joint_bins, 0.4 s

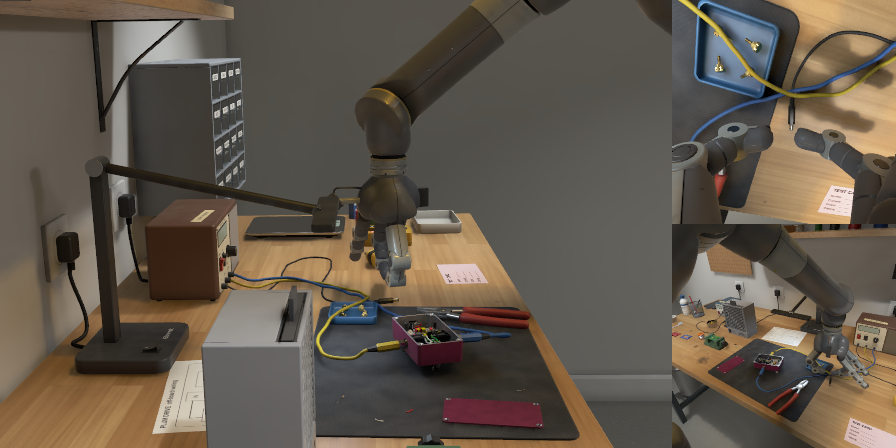R joints -52 47 -23 87 5 59 38, 563 364 904, 0 0 -100, 84 -53 0, 20, tips 0 -23 158, 30 125 157, 0 21 160, -30 122 159. Torso joints 778. Camera -304 1285 1289, 71 -66 -22, -68 -73 -2

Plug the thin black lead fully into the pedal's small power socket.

134 133 132 122 127 129 118 33 128 128 128 128 128 128 128 128 128 128 128 128 128
